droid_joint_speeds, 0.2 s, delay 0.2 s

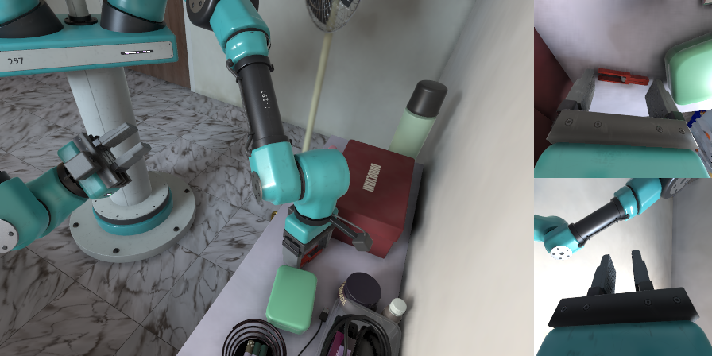R joints 2 81 69 94 99 -107, 646 44 234, 1 87 50, -73 -33 59, 28. L joints 7 87 40 -27 49 -156, 830 306 22, 8 1 -100, 27 -96 1, 78. Camera 1103 31 521, -65 39 -65, 45 89 8

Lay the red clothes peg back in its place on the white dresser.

[0.00, 0.00, 0.00, 0.00, 0.00, 0.00, 0.71, -0.10, -0.58, 0.96, -0.20, -0.29, 0.37, 0.17]
